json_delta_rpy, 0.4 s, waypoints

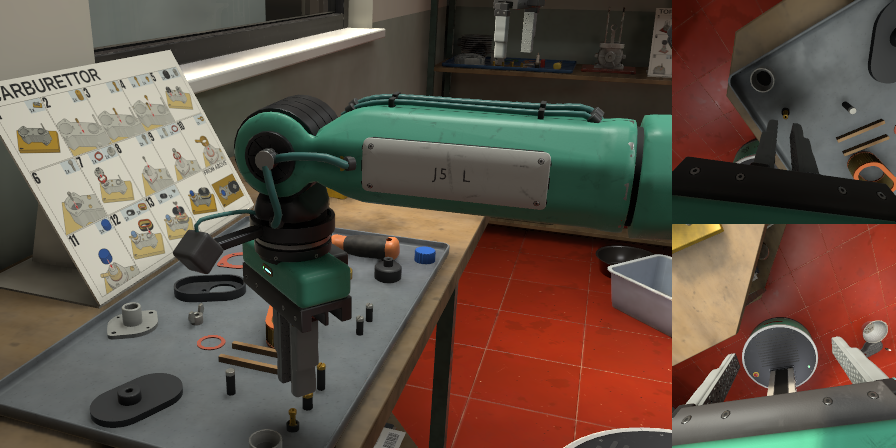R 487 -117 259, 0 0 -100, 0 -100 0, 110. L 291 755 61, -1 -1 -100, 93 -37 0, 16. Base. Camera -62 1171 404, 56 -75 -34, -80 -60 1

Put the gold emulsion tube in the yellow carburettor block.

{"right": {"position": {"x": -0.2, "y": 0.3, "z": 0.2}}, "left": {"position": {"x": 3.5, "y": 3.0, "z": -29.0}, "rotation": {"roll": 0.0, "pitch": 0.0, "yaw": 0.5}}, "base": {"forward": -0.1, "left": 0.0, "turn_left": 0.0}}
